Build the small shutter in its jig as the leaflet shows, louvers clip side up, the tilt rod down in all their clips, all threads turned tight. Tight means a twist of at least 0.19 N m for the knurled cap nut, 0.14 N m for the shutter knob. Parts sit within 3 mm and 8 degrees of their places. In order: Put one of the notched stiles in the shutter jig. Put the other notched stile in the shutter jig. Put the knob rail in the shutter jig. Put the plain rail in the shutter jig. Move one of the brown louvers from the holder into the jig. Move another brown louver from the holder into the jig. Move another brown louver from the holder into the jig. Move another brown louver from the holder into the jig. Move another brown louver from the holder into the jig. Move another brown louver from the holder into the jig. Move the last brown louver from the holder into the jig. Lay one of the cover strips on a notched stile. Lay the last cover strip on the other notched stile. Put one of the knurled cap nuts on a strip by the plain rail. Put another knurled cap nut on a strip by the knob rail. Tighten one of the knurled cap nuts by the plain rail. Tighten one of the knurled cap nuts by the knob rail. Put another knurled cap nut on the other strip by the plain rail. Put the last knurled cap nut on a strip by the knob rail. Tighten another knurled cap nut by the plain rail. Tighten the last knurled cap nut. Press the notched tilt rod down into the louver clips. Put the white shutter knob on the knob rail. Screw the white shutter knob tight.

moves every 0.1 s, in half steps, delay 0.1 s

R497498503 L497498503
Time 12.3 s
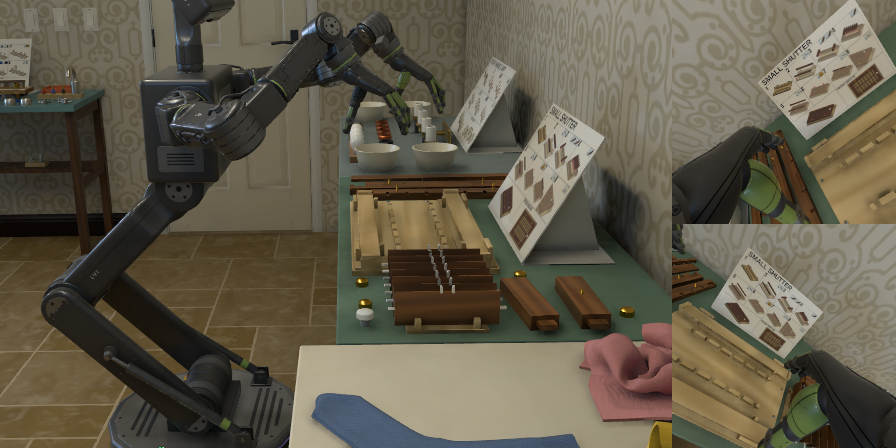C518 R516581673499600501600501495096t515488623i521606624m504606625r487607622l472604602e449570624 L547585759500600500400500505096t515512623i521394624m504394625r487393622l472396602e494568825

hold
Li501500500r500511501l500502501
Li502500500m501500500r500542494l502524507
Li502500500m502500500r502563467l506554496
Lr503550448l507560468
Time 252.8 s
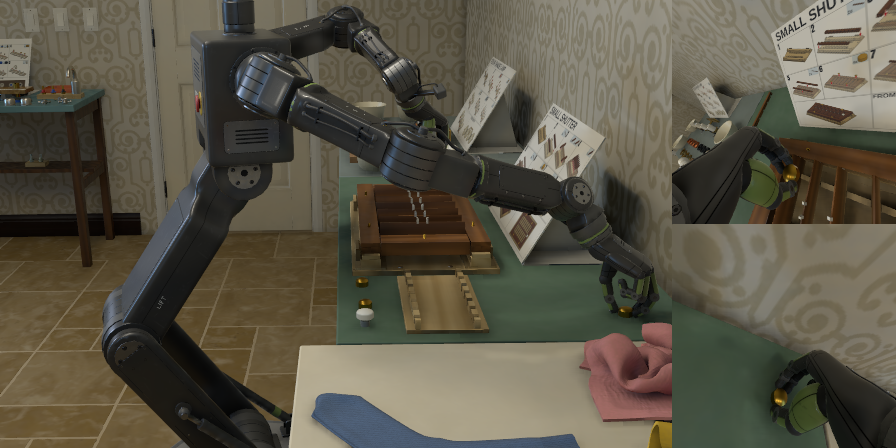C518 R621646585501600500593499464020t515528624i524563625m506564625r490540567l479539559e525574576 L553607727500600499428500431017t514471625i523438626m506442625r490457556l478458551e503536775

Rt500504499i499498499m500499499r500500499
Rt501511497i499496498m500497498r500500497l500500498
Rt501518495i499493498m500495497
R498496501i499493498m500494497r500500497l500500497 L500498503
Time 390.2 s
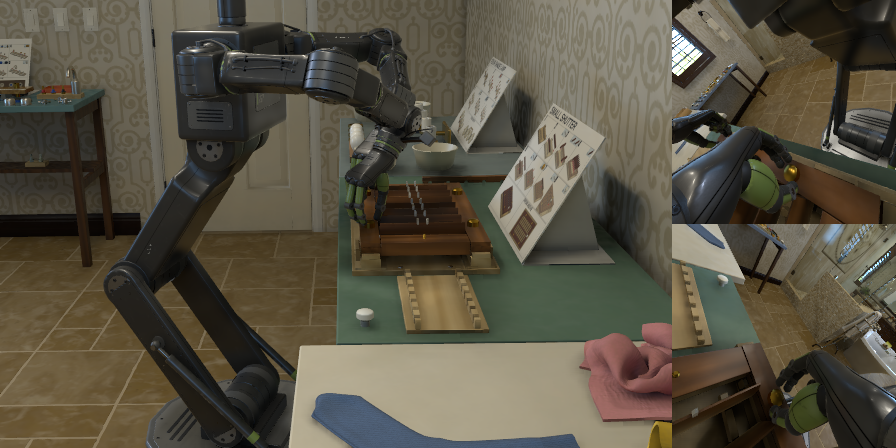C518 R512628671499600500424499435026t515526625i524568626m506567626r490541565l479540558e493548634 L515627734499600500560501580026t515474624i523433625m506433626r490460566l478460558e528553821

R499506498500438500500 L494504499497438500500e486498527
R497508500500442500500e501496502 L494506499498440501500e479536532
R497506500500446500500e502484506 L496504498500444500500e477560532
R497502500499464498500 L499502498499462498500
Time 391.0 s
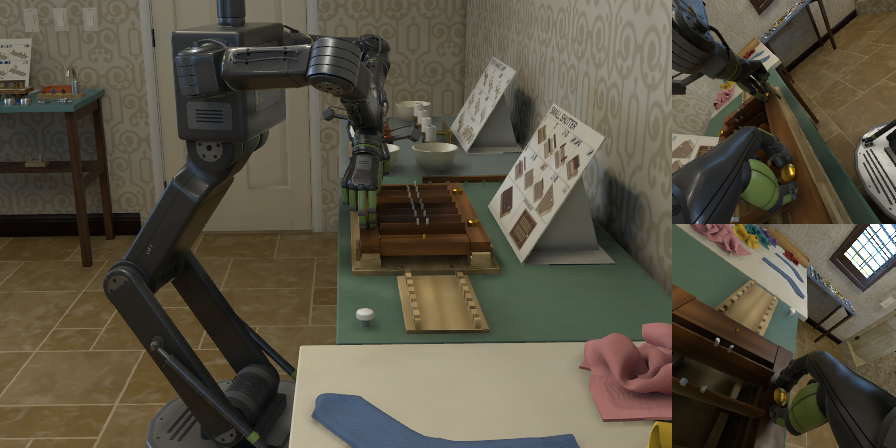C518 R512630671500600499481499402026t515526625i524568626m506567626r490540566l478539559e495544636 L515629734501600498498502600026t515474624i523433625m506433626r490460566l478461559e522559830

hold
hold
L496498498
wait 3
Rt500506500i500493500m500494500 Lt500496500i500505500m500506500
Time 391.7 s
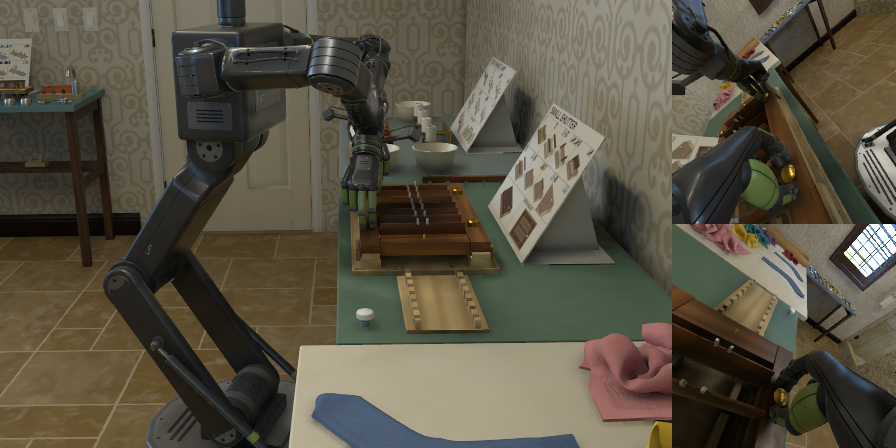C518 R512630671500600500480500402026t515526625i524568626m506567626r490540566l478539559e495544636 L514629733501600498498502600026t515474624i523433625m506433626r490460566l478461559e522559830

hold
Rt500506499i500492499m500494499 Lt500496500i500505500m500506500
Rt500503499i500496499m500497499 Lt500501500i500505500m500506500
Rt500510497i499494498m500495497r500500499l501500499 Lt500497499i500501499m500502498l501500500
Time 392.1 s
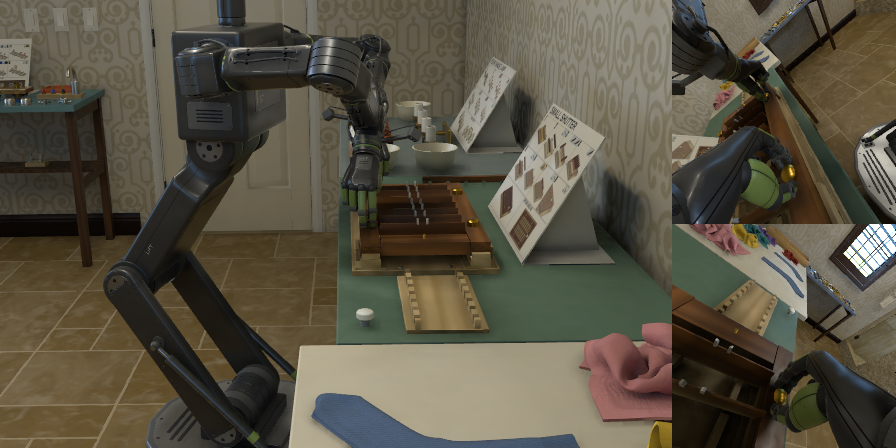C518 R512630671500600500480500402018t515529625i524562626m506563626r490540566l478539559e495544636 L514629733501600498498502600020t515473625i524438626m506438626r490460566l478461559e522559830

Rt501517495i498492497m500492496r500500497l501501497 Lt501489497i499504498m500504497r500500498l501500499
Rt502520494i498491497m499491496 Lt501482495i499506498m499506496r500500497l501500497
Rt502519494r500500497l501501497 Lt501482495i499507498m499508497
R497498500500512500500r500500497 L497498500500512500500r500500497l501500497
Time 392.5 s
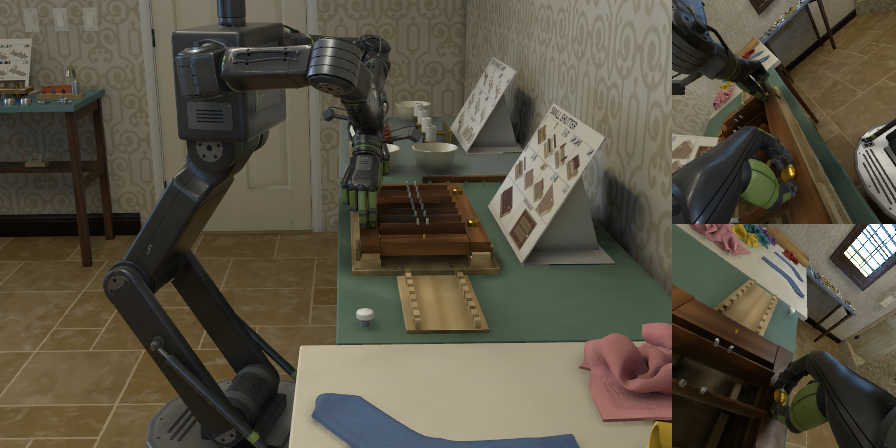C518 R512630671500600500480500402016t515531624i524561626m506563625r490540563l479540556e495544636 L514629733501600498498502600017t515470624i524438625m506439625r490460564l479461557e522559830

R496498498500536500500l500500498 L497498500502536499500i499508497r500500497
R496498498500554500500r500500497l500500498 L499498498503554500500l500499498
R496498498501560502500 L500498500501560502500r500500497l500500498e524468466
R496498498501566502500r500501497l500501498 L500498500500566500500
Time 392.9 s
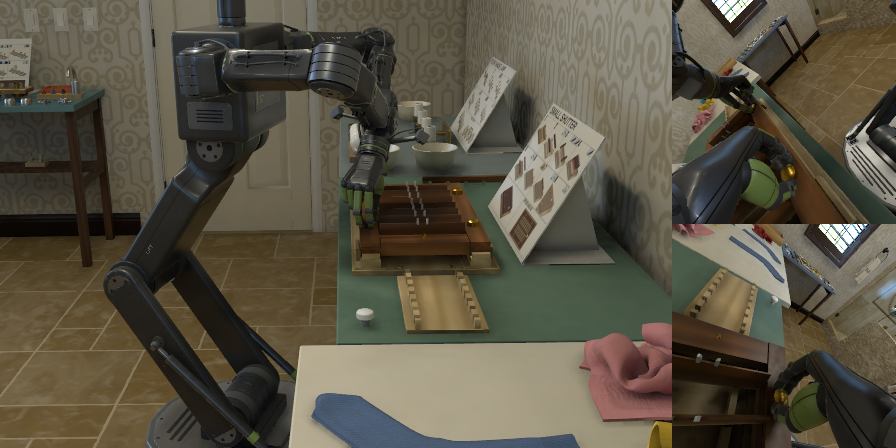C518 R512630671499600500453499412016t515531624i524561626m506563625r490540560l479540554e495546636 L514629733500600499527501596017t516470624i524438625m506439625r490460561l479460554e525554827

R496498498500572500500 L497498500499574498500r500499497l500499498e521508460
R497498500500576500500 L497498500500578500500
R497498500500590500500m500492497r500501499l500501498 L497498500500590500500
R497498500502604499500 L496498498500604500500r500499498l500499499e534514414
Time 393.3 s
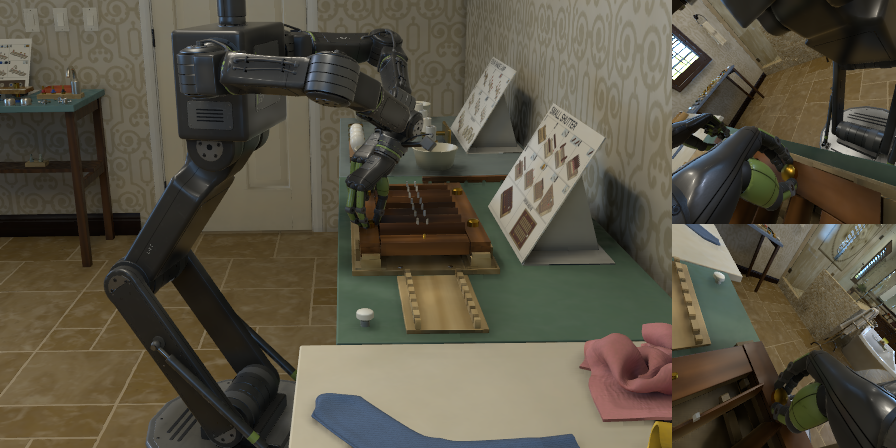C518 R512630671498600500413499451016t515531624i524561626m506563625r490541557l478541552e493550634 L515629734500600499574500567017t516470624i524437625m506439625r490459558l478459552e529554818

R497498500502610499500e464514455 L496498498500612500500
R497498500502612499500r500501499 L496498498500614500500
R497498500502612499500 L497498500500614500500r500499499
R497498500502612499500t502516495m500492497 L496498501502614499500e511500396
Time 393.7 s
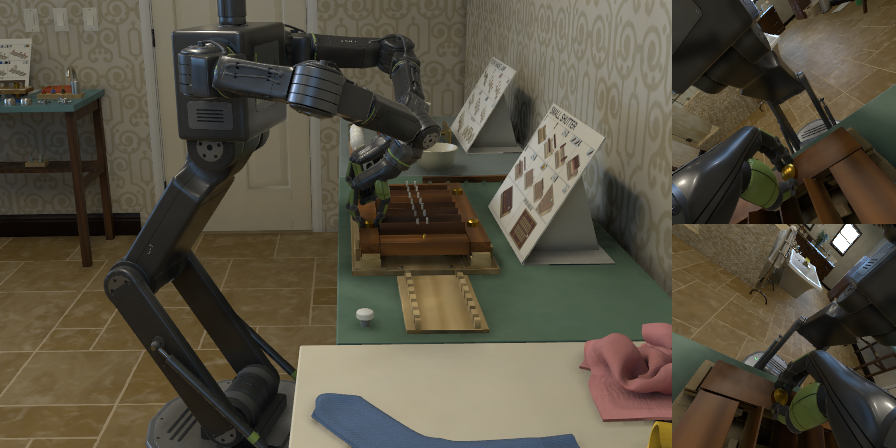C518 R512630671499600501410498543016t514531624i524562626m506563625r490542556l478542551e483554621 L514629733499600499598501479017t516470624i524438625m506439625r490458556l478458551e537557794

R498498501502612499500t503517495 L496498501502614499500e505488398
R498498501500614500500i498490497 L496498501502614499500
R498498501500612500500 L498498501502612499500e495488424
R498498501502608499500 L498498501499610498500t498484495r499499500
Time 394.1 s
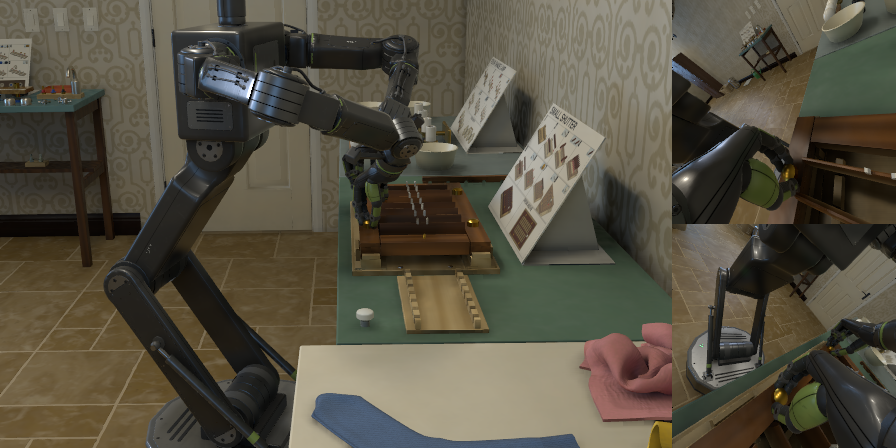C518 R512630671499600501463498593016t515531624i524562626m506563626r490542556l478542550e470554611 L514629733499600501557501418017t517470624i524438625m506439625r490458556l478458551e537555779

R500498503502574499500 L498498501499576498500
R500498503502530499500 L500498503502530499500
L500498503
L500498503499500498500
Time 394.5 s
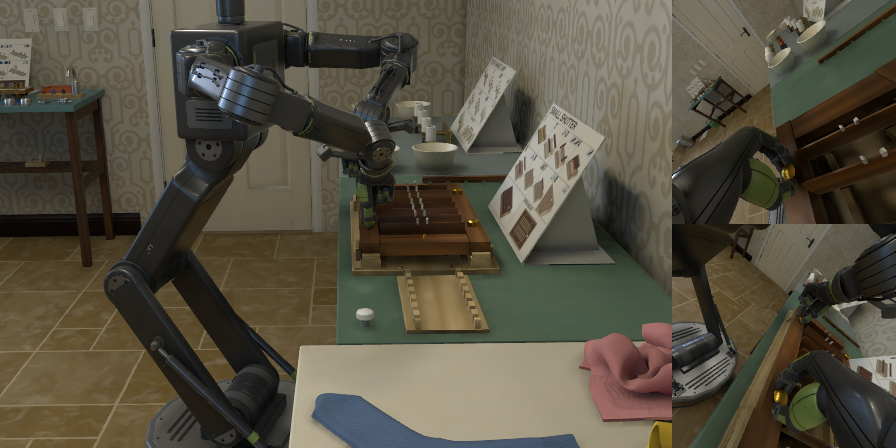C518 R512630670500600502507498600016t514531624i524561626m506563626r490542556l478542550e458552605 L514629733500600502516502401017t516470624i524438625m506439625r489457556l478458551e536553771

Rt503515495i498492497 Lt499487496i498507498m500506497
R500496503500494500500t501506499i499497499m500497499 L498496501499496498500t500495499i499503499m500503499e501492502
R500496503500486500500t500499500i500501500m500501500e512498506 L498496501499488498500t500501500i500499500m500499500e501496502
R500492503499462498500t499497500i500503500m500503500 L498490501500462500500t500503500i501497500m500498500
